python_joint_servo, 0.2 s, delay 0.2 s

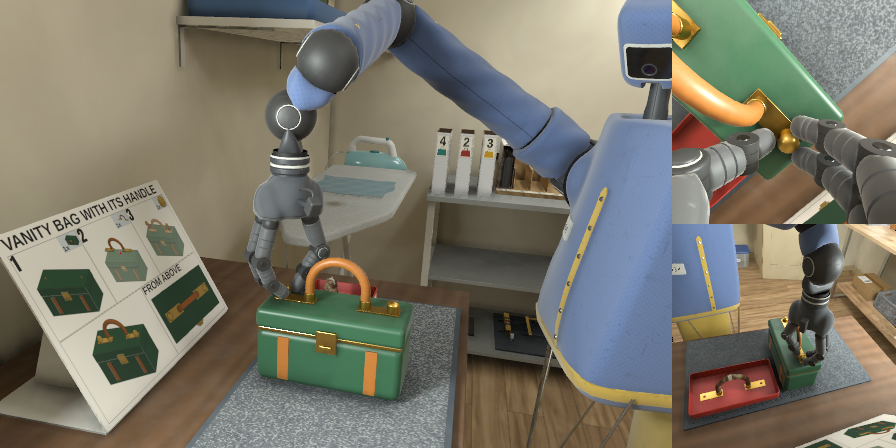R joints 125 -1 -106 94 -70 33 151, 659 233 162, 0 1 -100, 81 58 0, 14, tips 0 -19 176, 15 15 177, -15 18 179. Torso joints 488. Camera 497 1051 496, 10 -96 -27, -99 -12 5
arm.servo_j([2.176, -0.024, -1.849, 1.637, -1.226, 0.583, 2.629])
arm.gripper.move(0.014)
arm.move_thumb(0.000, -0.019, 0.176)
arm.move_index(0.015, 0.015, 0.177)
arm.move_middle(-0.015, 0.018, 0.179)
torso.move(0.488)

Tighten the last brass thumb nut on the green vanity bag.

arm.servo_j([2.246, -0.043, -1.940, 1.650, -1.109, 0.640, 1.970])
arm.gripper.move(0.019)
arm.move_thumb(0.000, -0.021, 0.176)
arm.move_index(0.015, 0.020, 0.177)
arm.move_middle(-0.015, 0.020, 0.179)
